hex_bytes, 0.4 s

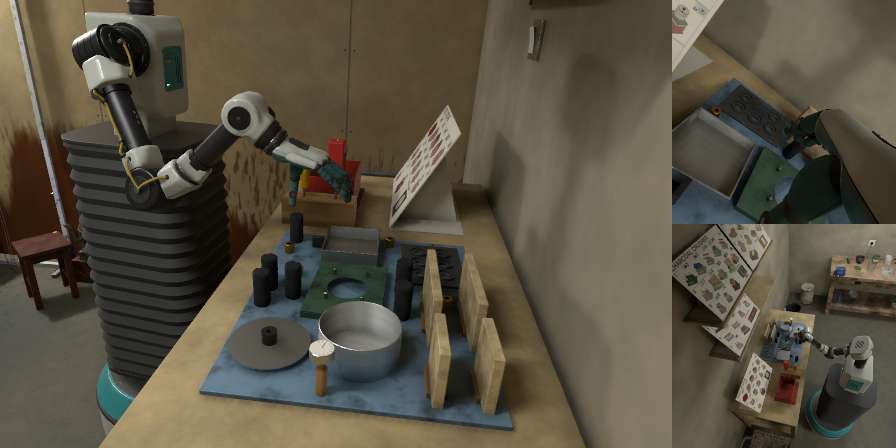R -24 339 913, 22 97 1, 97 -22 -10, 96, tips 15 -12 123, 21 106 124, 4 106 125, -13 107 122, -28 104 102. Base. Camera 505, 1 40 92, 100 -3 0

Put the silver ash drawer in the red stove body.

9B082F7ED8B58737E8000800800800800800800800800800800800800800800800800800800
